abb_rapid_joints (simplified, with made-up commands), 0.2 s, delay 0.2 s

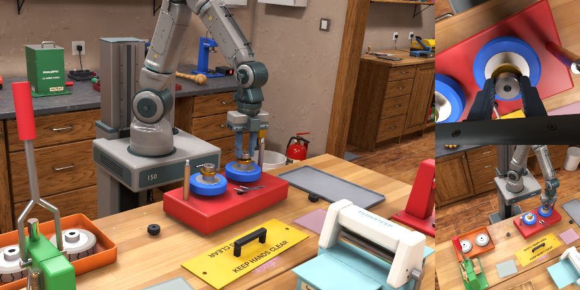R joints -39 10 -29 125 6 46 -159, 425 83 144, 1 0 -100, 24 97 0, 31. Torso joints 541. Base. Camera 1319 -788 599, -72 61 -33, 63 77 7
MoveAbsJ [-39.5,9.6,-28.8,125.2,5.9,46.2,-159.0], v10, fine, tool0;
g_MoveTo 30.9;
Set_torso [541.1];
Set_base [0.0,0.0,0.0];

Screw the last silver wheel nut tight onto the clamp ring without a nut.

MoveAbsJ [-45.1,10.1,-35.2,125.4,7.9,46.2,-109.8], v150, fine, tool0;
g_MoveTo 0.3;
